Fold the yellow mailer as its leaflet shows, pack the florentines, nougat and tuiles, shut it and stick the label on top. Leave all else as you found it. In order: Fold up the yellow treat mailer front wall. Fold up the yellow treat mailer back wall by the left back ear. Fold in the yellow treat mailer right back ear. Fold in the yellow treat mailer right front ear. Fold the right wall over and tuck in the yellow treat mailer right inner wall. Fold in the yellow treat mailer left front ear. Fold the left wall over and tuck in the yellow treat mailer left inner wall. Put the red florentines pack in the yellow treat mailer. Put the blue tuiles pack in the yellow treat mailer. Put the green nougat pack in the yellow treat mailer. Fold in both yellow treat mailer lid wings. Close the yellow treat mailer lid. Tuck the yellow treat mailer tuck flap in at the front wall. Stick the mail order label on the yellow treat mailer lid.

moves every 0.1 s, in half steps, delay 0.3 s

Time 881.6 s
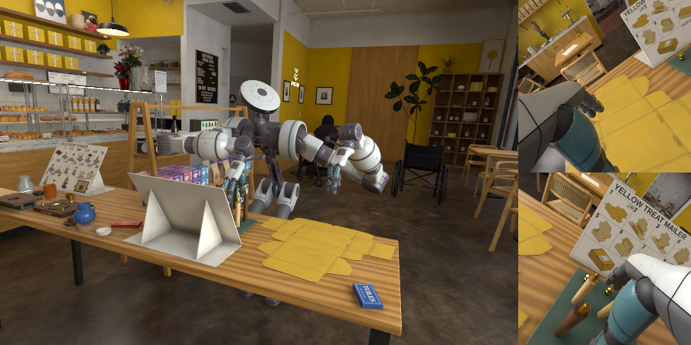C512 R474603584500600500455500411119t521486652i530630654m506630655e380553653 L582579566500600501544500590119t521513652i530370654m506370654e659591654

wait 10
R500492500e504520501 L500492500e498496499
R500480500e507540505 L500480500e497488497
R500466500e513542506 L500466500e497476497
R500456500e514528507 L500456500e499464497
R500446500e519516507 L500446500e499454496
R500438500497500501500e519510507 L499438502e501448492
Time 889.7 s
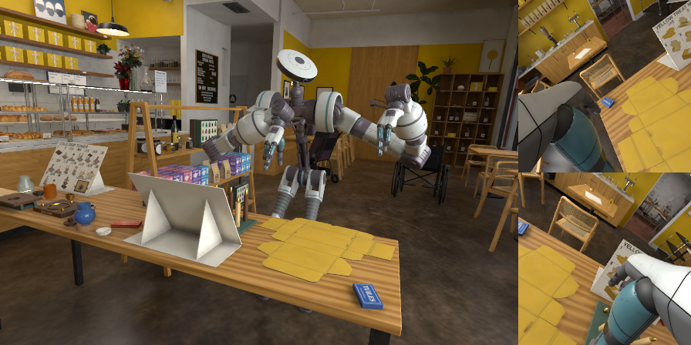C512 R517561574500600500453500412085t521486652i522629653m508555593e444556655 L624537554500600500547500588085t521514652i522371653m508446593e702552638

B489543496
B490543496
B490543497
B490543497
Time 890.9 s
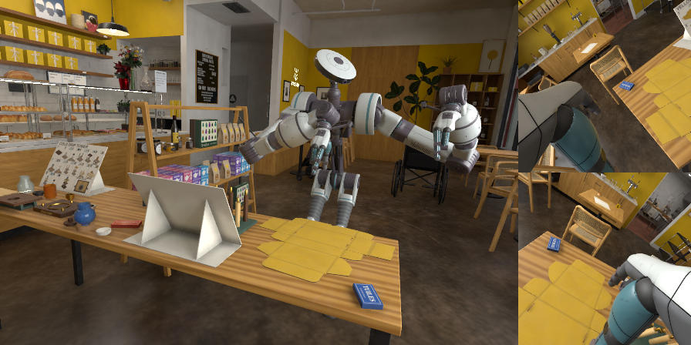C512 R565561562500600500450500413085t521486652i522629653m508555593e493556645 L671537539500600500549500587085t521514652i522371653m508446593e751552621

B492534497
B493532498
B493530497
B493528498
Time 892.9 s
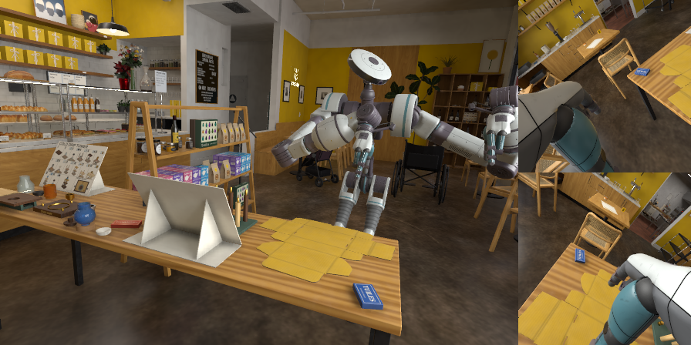C512 R603561551500600500449500414085t521486652i522629653m508555593e533556635 L709537525500600500551500586085t521514652i522371653m508446593e790552606

hold
hold
hold
hold
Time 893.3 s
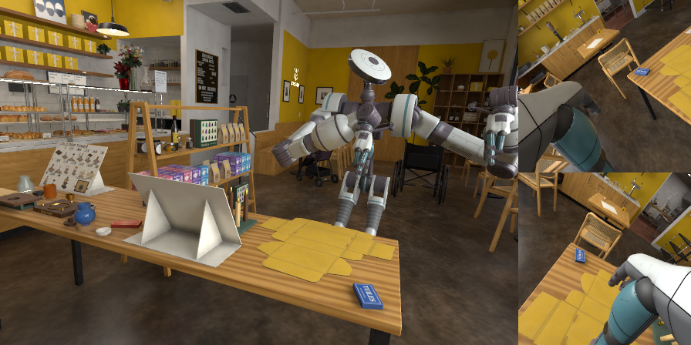C512 R603561551500600500449500414085t521486652i522629653m508555593e533556635 L709537525500600500551500586085t521514652i522371653m508446593e790552606

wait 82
Le505494504
Le516478510
Le523466512
Le525460513
Le524460515
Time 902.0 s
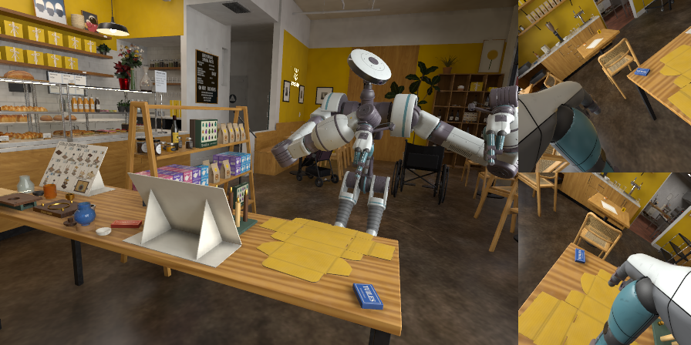C512 R603561551500600500449500414085t521486652i522629653m508555593e533556635 L709537525500600500551500586085t521514652i522371653m508446593e790552606

L498498499e524460515
Le521462514
Le519466513
L500500500e517466512
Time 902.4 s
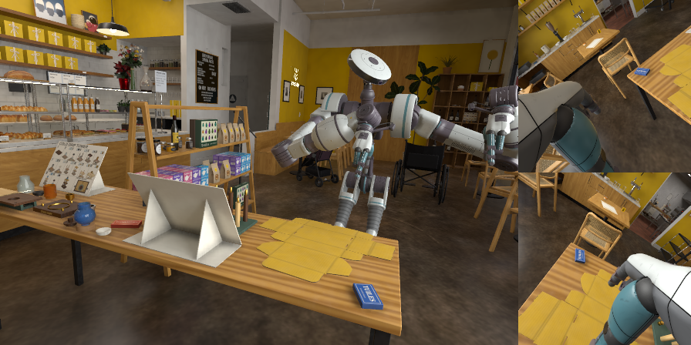C512 R603561551500600500449500414085t521486652i522629653m508555593e533556635 L709537525500600501551500586085t521514652i522371653m508446593e795544609

Le517468512
Le515468512
L498500499e512470508
Le512468508
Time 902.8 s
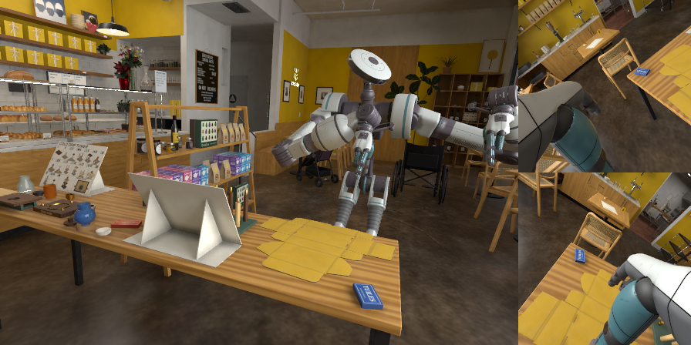C512 R603561551500600500449500414085t521486652i522629653m508555593e533556635 L709537525500600500551500586085t521514652i522371653m508446593e799537611

Le510472508
Le511472510
Le508472507
L499500502e508472507
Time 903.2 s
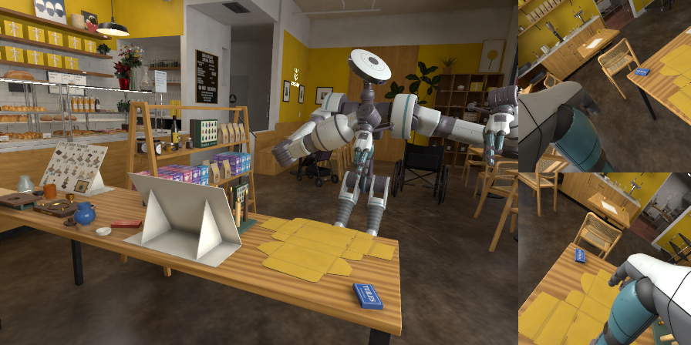C512 R603561551500600500449500414085t521486652i522629653m508555593e533556635 L709537525500600500551500586085t521514652i522371653m508446593e802530613

Le508474507
Le506476506
L498502499e506478506
Le506476506
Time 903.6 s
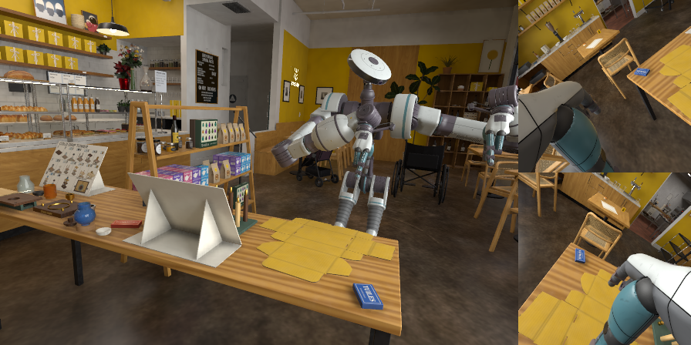C512 R603561551500600500449500414085t521486652i522629653m508555593e533556635 L709537525500600500551500586085t521514652i522371653m508446593e804525615

Le506474506
Le506476506
Le506476506
Le504480506
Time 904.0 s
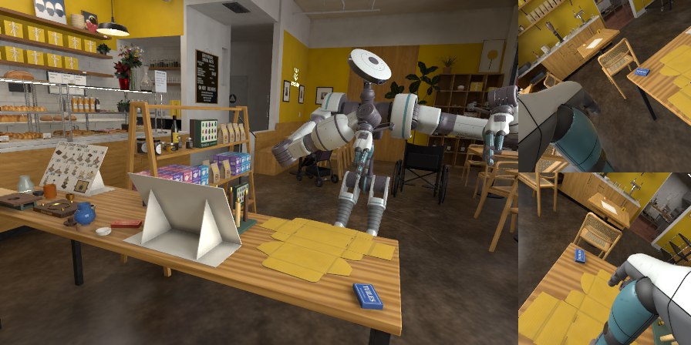C512 R603561551500600500449500414085t521486652i522629653m508555593e533556635 L709537525500600500551500586085t521514652i522371653m508446593e805520616

Le504478506
Le506474506
L500504500502502501500
Le505482504
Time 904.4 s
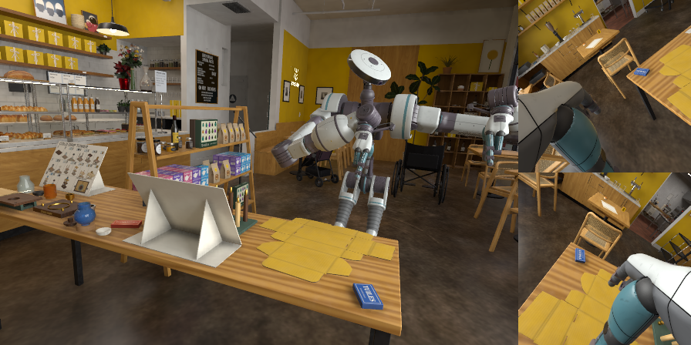C512 R603561551500600500449500414085t521486652i522629653m508555593e533556635 L709537525500600500551500586085t521514652i522371653m508446593e806515617

Re497492503 L498496499499500502500e504476506
Re497494501 Le504472508
L499504502e501476504
Le502482505
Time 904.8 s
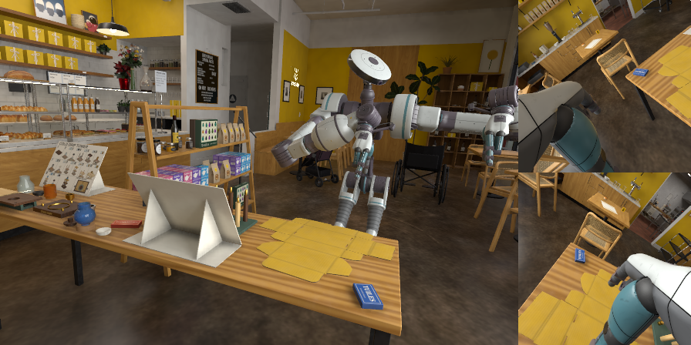C512 R603561551500600500449500414085t521486652i522629653m508555593e533556635 L709537525500600501551500586085t521514652i522371653m508446593e807511618

Le504480508
Le501474504
hold
hold
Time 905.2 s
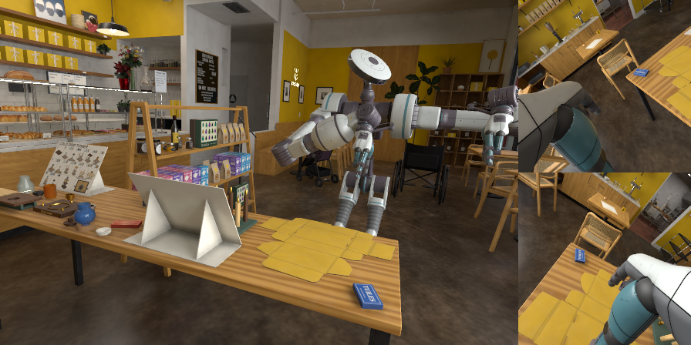C512 R603561551500600500449500414085t521486652i522629653m508555593e533555635 L708537525500600500551500586085t521514652i522371653m508446593e808506619

hold
hold
hold
hold
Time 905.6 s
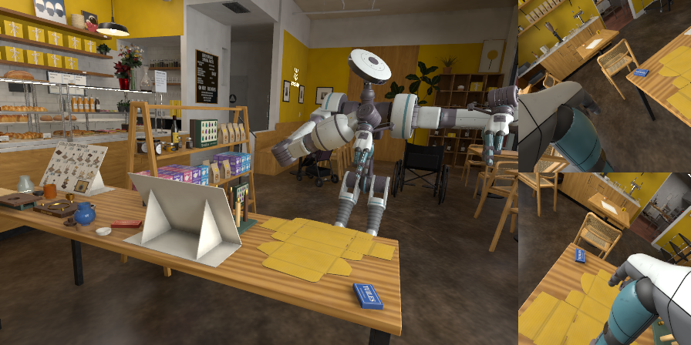C512 R603561551500600500449500414085t521486652i522629653m508555593e533555635 L708537525500600500551500586085t521514652i522371653m508446593e808503620

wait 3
R487512502499484502500t500501500i500495501e463480521 L469528510497506501500t500499500i500505501e498514493
R471524505499468504500t500504501i500489502e436472545 L438556521496510505500t500496501i500511502e493528483
R458532506499460504500t500507502e430482560 L417572526494512506500t500493502i500513502e491536478
R458532506499460502500t500509501e442500563 L417570526494512506500t500491501i500513501e490536475
R462532506499460502500e449506563 L419572525494512506500t500489500i500511500e486532472
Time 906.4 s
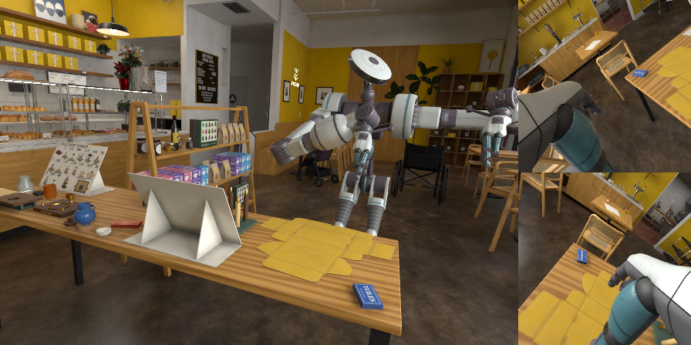C512 R601562551498600500454499411083t522487652i522626653m508555593e531554636 L705541526499600500553501585083t521513652i522374653m508446593e808503620

R465532505499460502500e454510565 L424572524495512509500t500489500i500511500e485526469
R465532505499458502500t500499500i500498500e465520564 L424570524495512509500t500490499i500510494
R462532506499458502500t500504501i500494501m500500498 L421570526495512507500t500490500i501511489
R460532505497460501500t500502500i499500500m501500500 L419572527494512506500t500491499i500505492
